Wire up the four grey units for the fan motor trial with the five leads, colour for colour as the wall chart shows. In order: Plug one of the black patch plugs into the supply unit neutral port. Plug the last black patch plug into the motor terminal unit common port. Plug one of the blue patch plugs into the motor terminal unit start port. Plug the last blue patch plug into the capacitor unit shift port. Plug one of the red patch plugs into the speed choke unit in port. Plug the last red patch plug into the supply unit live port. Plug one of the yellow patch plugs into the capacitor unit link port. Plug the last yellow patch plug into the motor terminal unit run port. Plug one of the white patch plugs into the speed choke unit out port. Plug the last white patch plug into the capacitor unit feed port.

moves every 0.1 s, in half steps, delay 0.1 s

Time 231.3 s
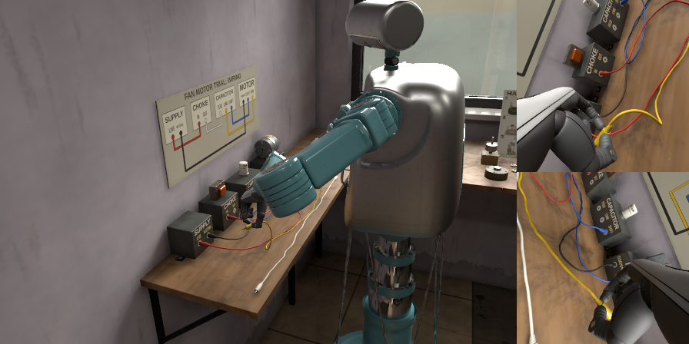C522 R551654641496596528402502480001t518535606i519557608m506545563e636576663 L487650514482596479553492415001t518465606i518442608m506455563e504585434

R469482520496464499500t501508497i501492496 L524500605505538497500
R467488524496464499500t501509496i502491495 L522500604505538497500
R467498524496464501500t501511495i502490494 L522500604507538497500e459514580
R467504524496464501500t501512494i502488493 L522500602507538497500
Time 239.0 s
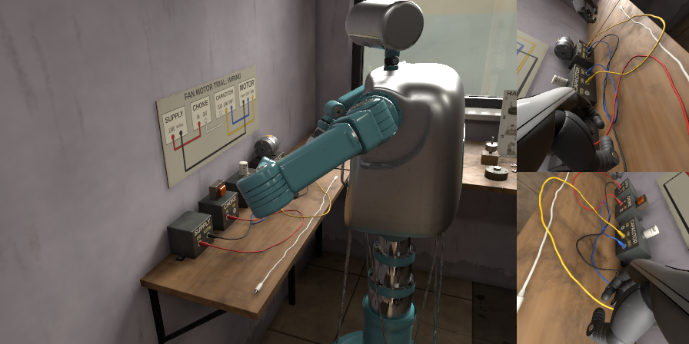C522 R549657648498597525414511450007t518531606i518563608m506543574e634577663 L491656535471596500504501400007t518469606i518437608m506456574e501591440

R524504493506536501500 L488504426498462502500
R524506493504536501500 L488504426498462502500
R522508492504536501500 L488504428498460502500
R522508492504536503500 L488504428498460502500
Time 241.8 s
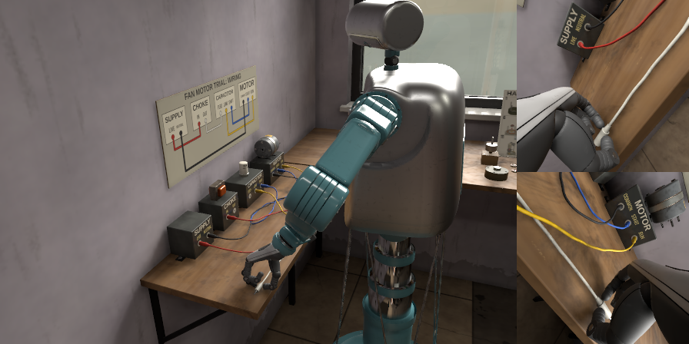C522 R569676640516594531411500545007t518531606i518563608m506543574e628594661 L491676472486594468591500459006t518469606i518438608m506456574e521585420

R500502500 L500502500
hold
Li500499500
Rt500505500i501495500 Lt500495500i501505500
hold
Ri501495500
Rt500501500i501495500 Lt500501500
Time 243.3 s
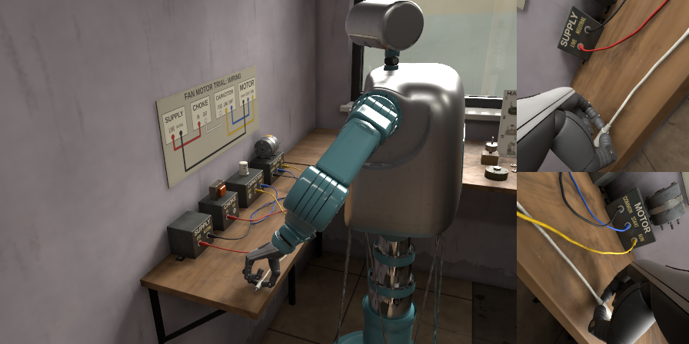C522 R567674640515594531409501541001t518535605i519557607m507544569e628594661 L490673474485594469590500456000t518465606i519443608m506456569e521584419

R466464489496470497500 L496464530499530496500m500500497
R462464484496466497500m500500497 L497462536499534496500m500500497
R459464481499462496500 L498464540499538496500m500500497
R457468479499462496500m500500497 L497466544499538496500t501494498i501506497
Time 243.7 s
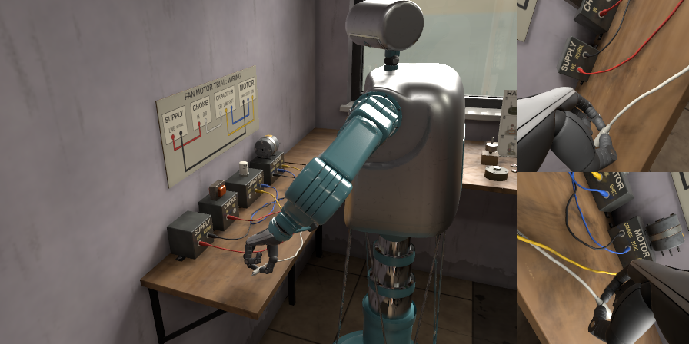C522 R559666637510594533402504519001t518535605i519557607m507544565e628590662 L490666482481594472577497436000t518465606i519443608m506456565e522579418

R458470475496462497500 L497470546499538496500
R457474471496462497500 L496474548499538496500m500499499
R457478469496460497500m500501499 L498480551499538496500
R458482467497460495500 L496482552499538496500
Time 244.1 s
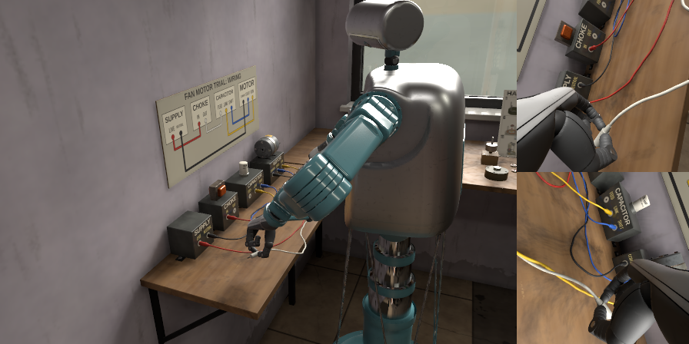C522 R549661631503594533401506490001t518535605i519557607m507544563e624588663 L489660492476594477556494417001t518465606i519443608m506455563e520579419

R458484465497462495500 L497486553499538494500
R459488461496462497500 L497490555499538494500
R461492461496462497500e458502504 L497494555501538496500e473510523
R461492459496462497500 L497494555501540496500
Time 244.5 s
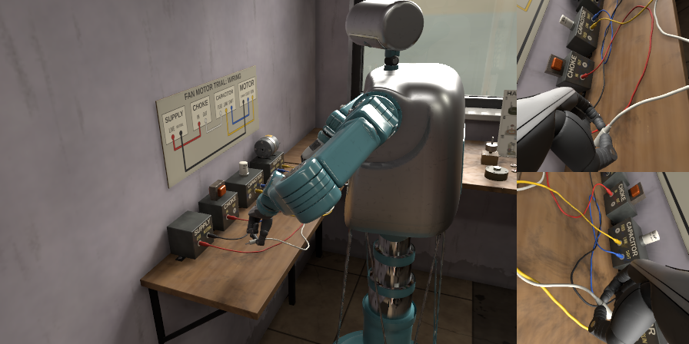C522 R541658623497595531408509463001t518535605i519557607m507545563e617589664 L489658504475595483531492405001t518465606i519443608m506455563e516582422

R459492459497462495500 L497492555499540496500
R459494459497462495500 L497494553499538496500
R459494461498462498500 L497492555499538496500
R461492461498460498500 L497494555499538496500i501507496
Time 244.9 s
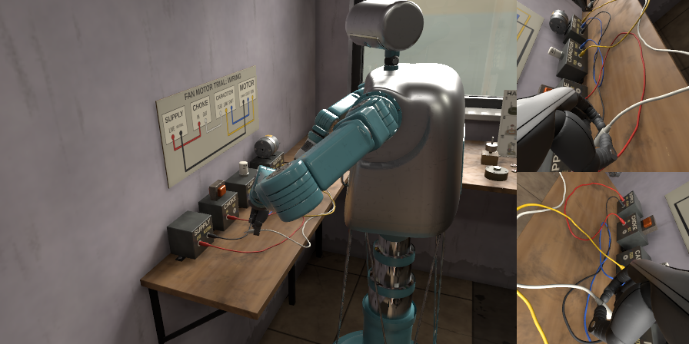C522 R532657615491596527422510439001t518535605i519557607m507545563e606590664 L488656515474596490503490401001t518465606i519443608m506455563e509584429

R461492459497460495500 L497494555499538496500
R459492459497462495500 L497494553499538496500
R457492459496462497500t501506498i501494497 L497492553499538496500
R459494461496462497500 L497494555499538496500t501492496i502508495
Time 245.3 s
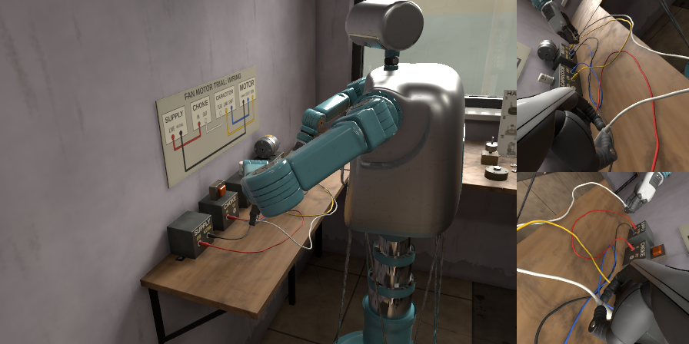C522 R523655606487597522442511419001t518535605i519557607m507545563e594590662 L488655527475597496475490404001t518465606i518443608m506455563e501586438

R453496458498464498500 L495498562499536496500t501491496i502509495
R441502449498470498500t500507497i501492496e417498467 L491502576498530498500t500493497i501508496
R428512444498480498500t500506498i501494497 L484512589500520498500t500491496i501509495
R417528444t500507497i501492496 L479528594500510498500t501490495i502510494
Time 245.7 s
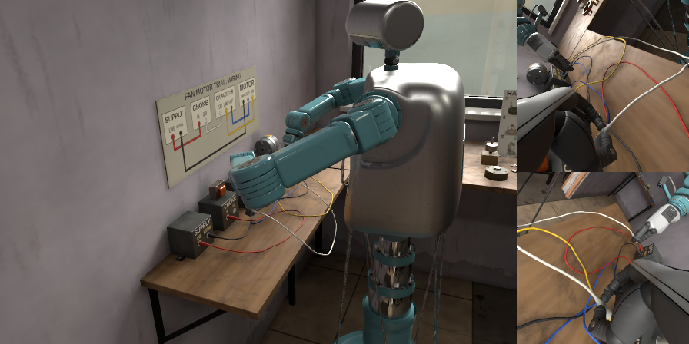C522 R513655597485597518460511409001t518535606i518557608m507545563e582589658 L486655540476597500456490411000t518465606i518443608m506455563e495588449

R420542453t501509496i502491495 L478542587t501489494i502511493
R427548467t501510495i502490494 L475548574t502488493i503512492
R445544481t501511494i502489493 L477544554
R466534489t502512494i503488493 L485534534
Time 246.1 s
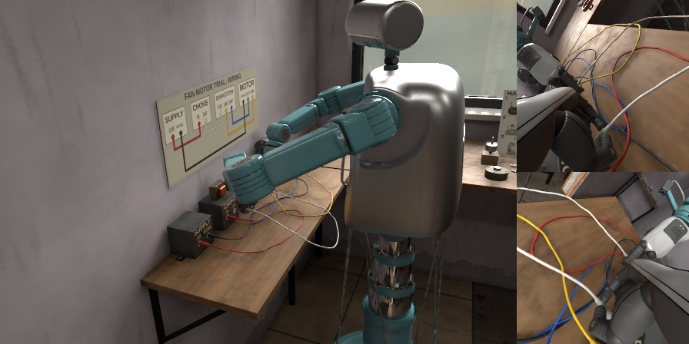C522 R495665588485597517462511408001t518535606i518557608m507545563e564596644 L481665559478597501454490412000t518464606i518443608m506455563e490596471

R481520494 L492520517t501488494
Rt501511495i502489494 Lt500490495i502511494m500500499
Rt500507497i501493496m500501499 Lt500494497i502507496
Rt500505498i501495497 L500500500500500502500t499495498i501506497
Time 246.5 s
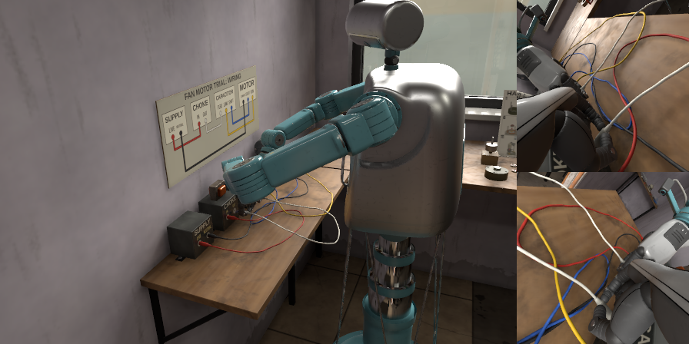C522 R493667588485597518462511408000t518536606i518557608m507545563e563597642 L480667561477597501454490412000t518464606i518443608m506455563e490597473

L500500500
Lt500495498
hold
R500500502 L498500500
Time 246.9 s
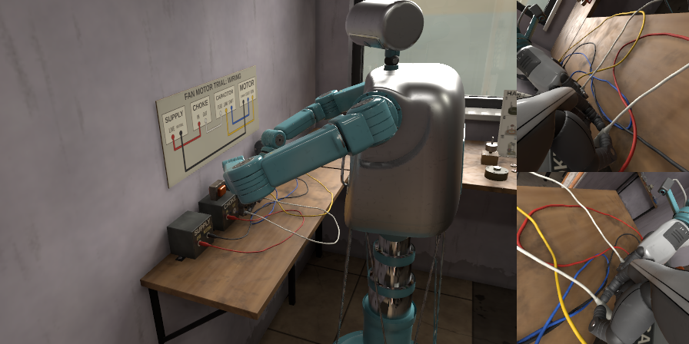C522 R493667588485597518462510408001t518535606i518557608m507546562e563597642 L480667561477597501454490412000t518465606i518443608m506455562e490597474

R495500505499500496500 L494498501
R490502508498500491500 L489498504
R489500506497500493500 L489498506
R489500504 L491500506
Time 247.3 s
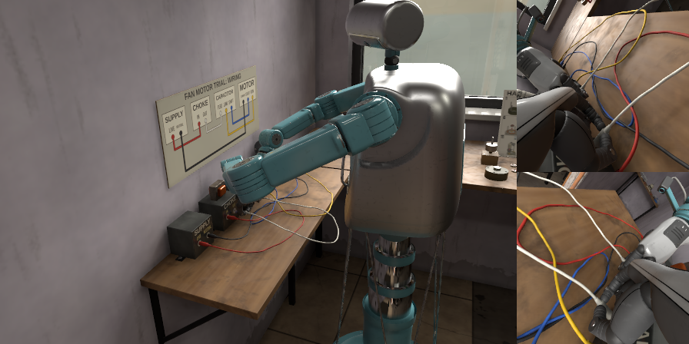C522 R492667589488598516462511408001t518535606i518557608m507546562e562597641 L478667561477597501454490412000t518465606i518443608m506455562e490597474

R491500504 L491500504e496494507
R491500504 L491500504
R491500504 L491500504
R491500504 L491500504
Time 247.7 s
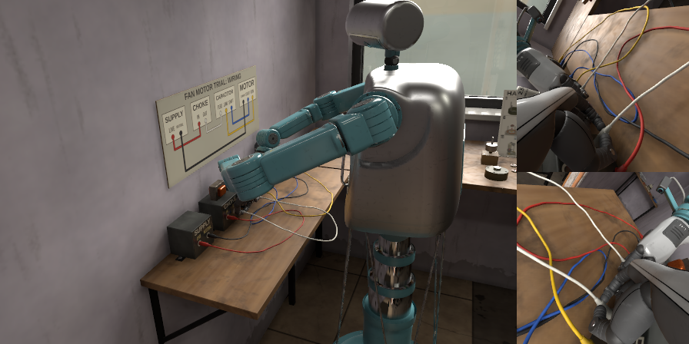C522 R490667589489598516462510408001t518535606i518557608m507546562e561598640 L477667562477597501454490412001t518465606i518443608m506455562e490597476

Ri501493496m500499501 Li502507496
Rt500507497i502492495 Lt500493497i502508495
Rt500508496i502491494 Lt500492496i502509494
Rt500509495i502490494 Lt500490495i502510493
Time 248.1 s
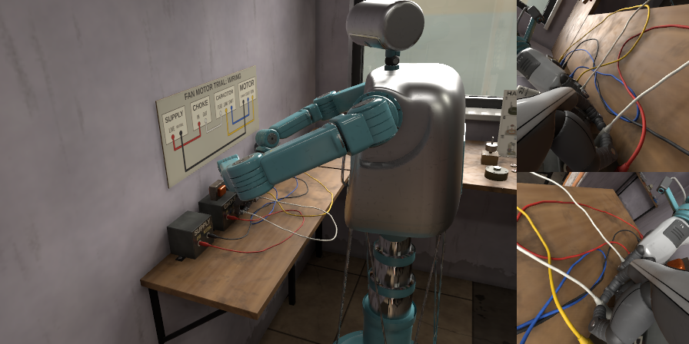C522 R490667589488598516462511408000t518536606i519557608m507545563e561598639 L476667563477597501454490412000t519465606i519443608m506455562e490597476

Rt500511494i502489493 Lt500489495i502511493
R493500505t502518490i504483488 L494500501t501482490i502517488m500500501
R488500508t503525483i506477481 L491500504t502475483i500521483
R486500509 L489500506t502474482
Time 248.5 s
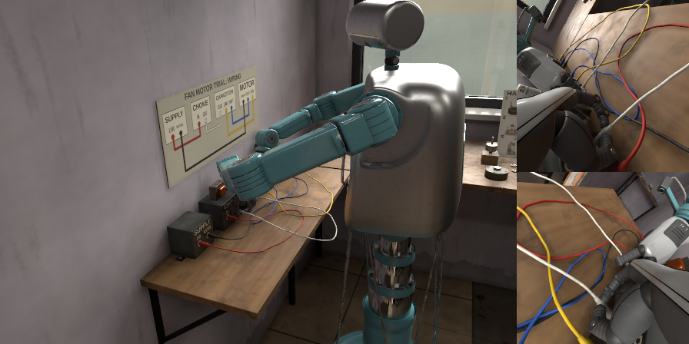C522 R489667590489598516462511408000t519536606i519557608m507545563e560598639 L476667562477597501454490412000t518464606i521444607m506455563e490597476

R486498509t503525483i506476481 L482498507i503523481
R486496509 L482496507
R483496511 L482494507t504475483
R483496513 L480494506
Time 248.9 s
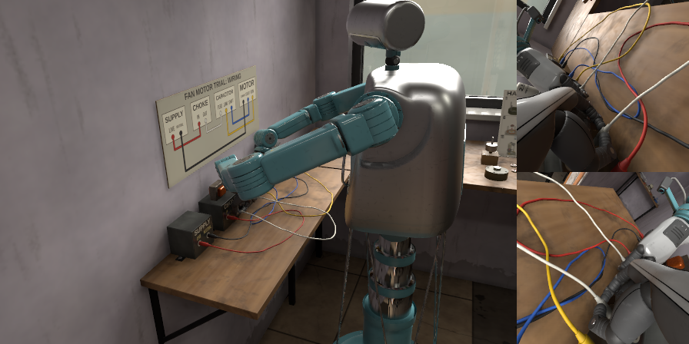C522 R488668590489598516463511408000t519537606i519557608m507545563e560598638 L475667563477597500453490412000t518463606i519444608m506455563e490597478

R483496513 L478494506
R481496514 L478494508502498502500
R480496516 L476494507
R483496515 L478494506i506524479m500500499
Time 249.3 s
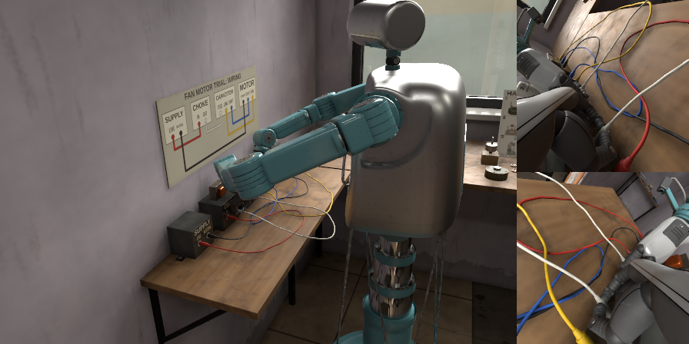C522 R487668591489598516463511408000t520538606i519557608m507545563e559598638 L474667563477597501453490412000t519463606i519443608m506455563e490597478

Ri506475479 L479494504
R483496515
Lt503476482i506524481
R488496510t502524482i506475480 L483496505
R493498505 L491496502
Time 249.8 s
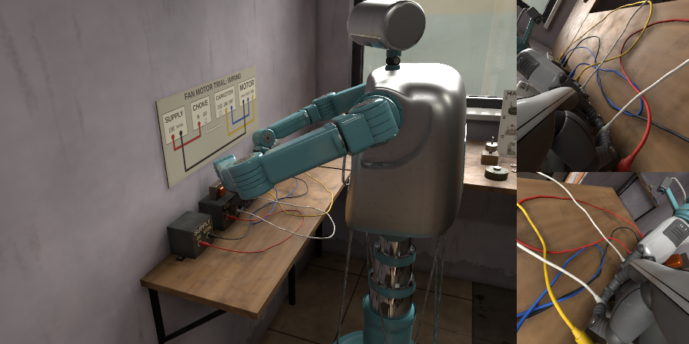C522 R487668591489598516463511408000t520538606i519557608m507545563e559598637 L474667563477597501453489412000t519463606i519443608m506455562e490597479

R498498502 L498498502
hold
hold
R498500502t501519487i504480486 L498498500t501481487i504519486
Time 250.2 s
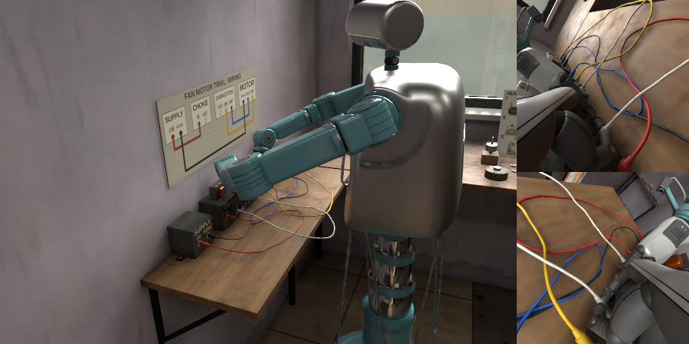C522 R487668591489598516462511408000t520538606i518557608m507545563e559598638 L474667564476597501454490412000t519463606i518443608m506455562e490597478

R500498502t500507496i501492496 Lt500493496i501508496
R502490500t500499500i500500501e499488506 L500492498t500501500i500500501
R504478501i500501500 L500482498i500499500
R509458498t501498499i500502499 L505468497t501502499i500498499
R517442495t500497500i500502499 L511456494t500503500i500498499
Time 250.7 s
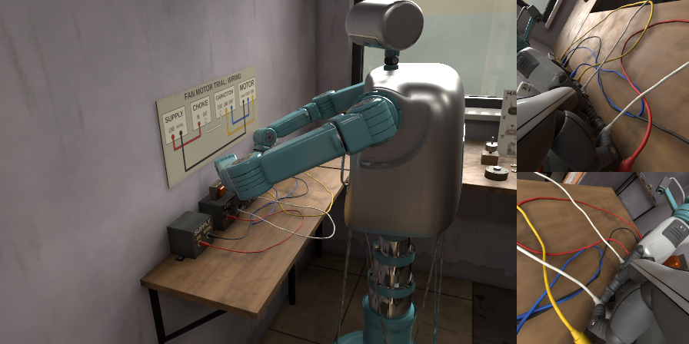C522 R488665591488598516462511408000t519537606i518559609m507545563e560595640 L474665563476597501454490412000t519464606i518442609m506455562e489595477

R533428497t499493502i499506500m500499503 L518442489t500507501i499494499m500501503
R550424504t498489502i499510500m500499507 L528432485t498511501i498489499m500501507
R571436521t497485501i498514499m500498507 L540434473t497515502i498486499m500501509e494462458
R585454536t497485502i498516502m500500506e567466561 L553442462t497516504i498483502m500501507e498464449
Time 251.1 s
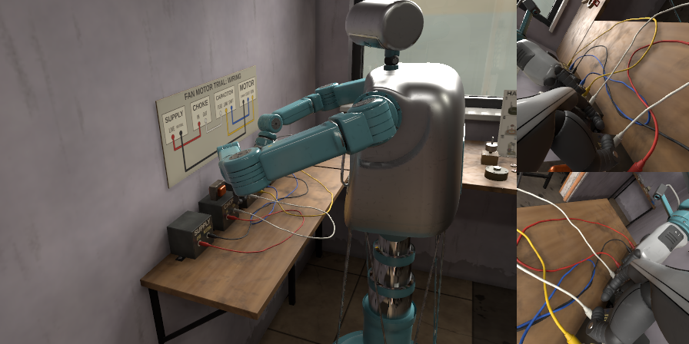C522 R496650591488598516462510408011t518528607i517566608m507543567e567588649 L479652561476597501454490412012t519472606i517434608m506456567e488589470

R591468545t496485507i498516508m500500505 L559454451t496516510i498485508m500500505
R590474547 L559462449t497510507i499489508m500500503
R583480545 L552474455
R570482539t500496502 L542480464t500502501
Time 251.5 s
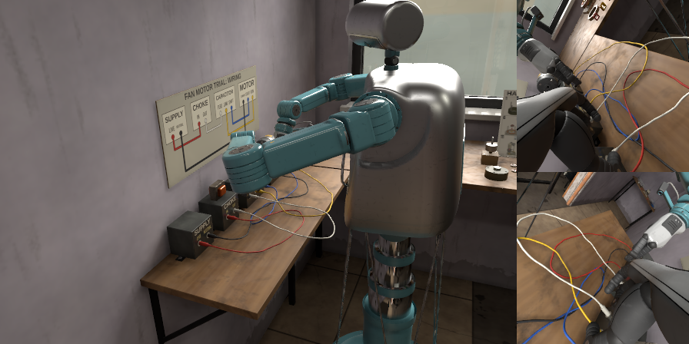C522 R515643600488598516462510408036t515512614i515584616m507543573e584583660 L490643551476597501454490412038t515489615i515416615m506457573e490584459

R548488526t500498501 L529486475
R529494516t501499501m500500501 L517492485m500500501
R513498507 L507498493
hold
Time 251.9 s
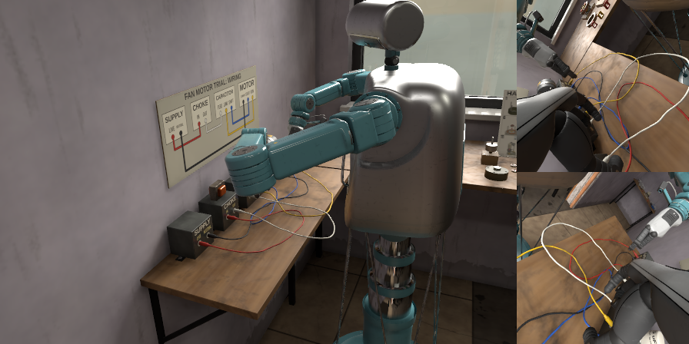C522 R524641605488598516462510408039t515509615i515584616m507543574e592581663 L496641546476597501454490412039t515491616i515415616m506457574e491584455

hold
hold
hold
hold
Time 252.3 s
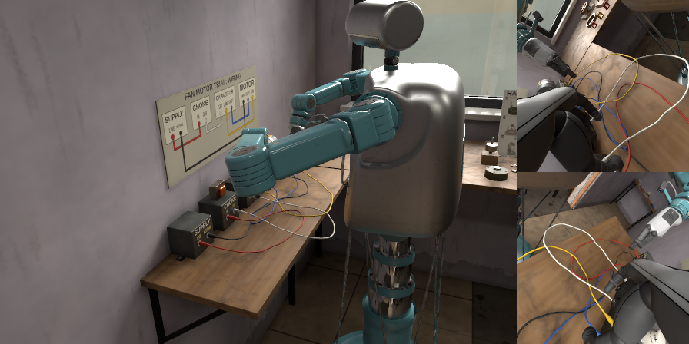C522 R524641605488598516462510408039t515510615i515584616m507543574e592581663 L496641546476597501454490412039t515491616i515415616m506457574e491584455

hold
hold
hold
hold
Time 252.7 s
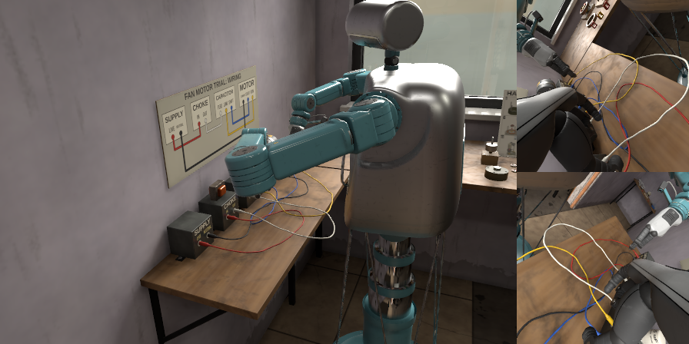C522 R524641605488598516462511408039t515510615i515584616m507543574e592581663 L496641546476597501454490412039t515491616i515415616m506457574e491584455

done
